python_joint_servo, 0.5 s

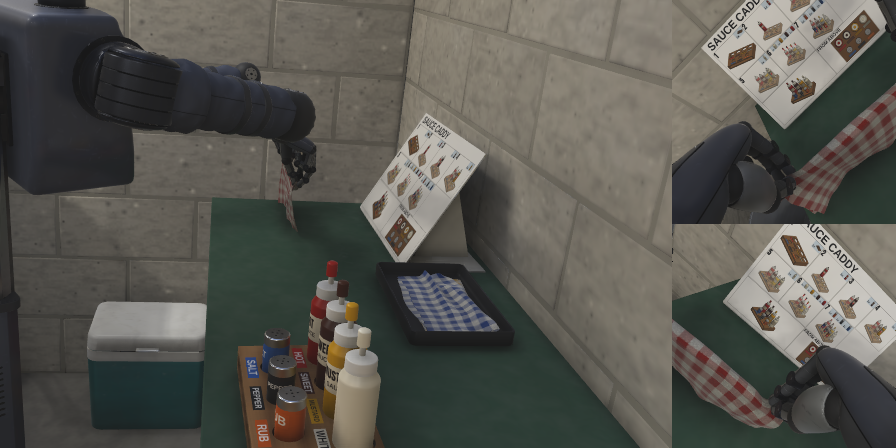R joints 78 -8 -90 63 38 -91 97, 615 91 133, 5 -3 -100, 91 -41 6, 0, tips 15 42 125, 23 48 125, 5 50 127, -10 43 56, -22 42 51. L joints 63 31 -44 50 76 -63 -37, 721 276 133, 4 -3 -100, -76 65 -5, 0, tips 15 -43 123, 20 -57 126, 4 -55 124, -12 -50 121, -28 -52 109. Torso joints 776. Base. Camera -407 -1200 605, 63 70 -33, 76 -64 9
right.servo_j([1.357, -0.135, -1.573, 1.106, 0.667, -1.589, 1.692])
right.gripper.move(0.000)
right.move_thumb(0.015, 0.042, 0.125)
right.move_index(0.023, 0.048, 0.125)
right.move_middle(0.005, 0.050, 0.127)
right.move_ring(-0.010, 0.043, 0.056)
right.move_little(-0.022, 0.042, 0.051)
left.servo_j([1.100, 0.548, -0.773, 0.880, 1.323, -1.107, -0.649])
left.gripper.move(0.000)
left.move_thumb(0.015, -0.043, 0.123)
left.move_index(0.020, -0.057, 0.126)
left.move_middle(0.004, -0.055, 0.124)
left.move_ring(-0.012, -0.050, 0.121)
left.move_little(-0.028, -0.052, 0.109)
torso.move(0.776)
base.move(0.000, 0.000, 0.000)

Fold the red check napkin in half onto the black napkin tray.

right.servo_j([1.348, -0.135, -1.585, 1.102, 0.664, -1.578, 1.699])
right.move_thumb(0.018, 0.063, 0.116)
right.move_index(0.021, 0.040, 0.121)
right.move_middle(0.005, 0.037, 0.119)
right.move_little(-0.021, 0.042, 0.051)
left.servo_j([1.090, 0.543, -0.770, 0.870, 1.323, -1.098, -0.661])
left.move_thumb(0.017, -0.058, 0.117)
left.move_index(0.020, -0.044, 0.121)
left.move_middle(0.004, -0.052, 0.123)
left.move_ring(-0.012, -0.051, 0.121)
torso.move(0.786)
